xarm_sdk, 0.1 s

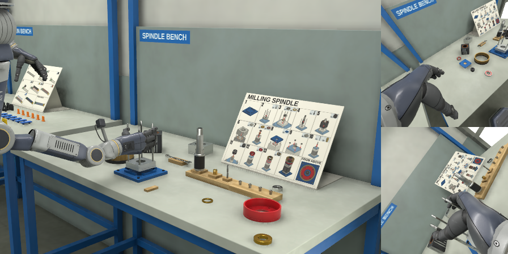R 573 -238 1011, 79 60 13, 61 -80 3, 81, tips 15 0 124, 20 102 125, 4 89 125, -13 94 122, -28 103 103. L 462 350 1154, -8 -33 -94, -97 25 0, 96, tips 15 12 123, 21 -106 124, 4 -106 125, -13 -107 122, -28 -104 102. Base. Camera -431 -1467 1382, 70 68 -22, 70 -71 1
right.set_servo_cartesian([573.1, -237.6, 1010.6, 10.7, -82.3, -153.3])
right.set_gripper_position(716)
right.move_thumb(15.1, -0.1, 124.5)
right.move_index(19.8, 102.2, 124.6)
right.move_middle(3.5, 89.4, 125.3)
right.move_ring(-13.4, 94.2, 121.7)
right.move_little(-28.1, 103.4, 102.8)
left.set_servo_cartesian([461.8, 350.1, 1153.7, -179.8, -19.7, -104.8])
left.set_gripper_position(850)
left.move_thumb(15.0, 12.0, 123.1)
left.move_index(21.1, -105.7, 124.2)
left.move_middle(4.0, -106.2, 125.3)
left.move_ring(-12.5, -106.9, 121.5)
left.move_little(-28.1, -104.4, 102.2)
base.move(0.0, 0.0, 0.0)

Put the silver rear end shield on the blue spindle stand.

right.set_servo_cartesian([573.5, -237.1, 1007.5, 11.6, -82.4, -154.2])
right.set_gripper_position(587)
right.move_thumb(14.4, 35.9, 123.5)
right.move_index(19.3, 85.0, 127.7)
right.move_middle(4.0, 73.8, 124.1)
right.move_ring(-12.4, 83.3, 122.4)
right.move_little(-28.1, 103.6, 103.1)
left.set_servo_cartesian([461.4, 350.2, 1153.8, -179.8, -19.7, -104.8])
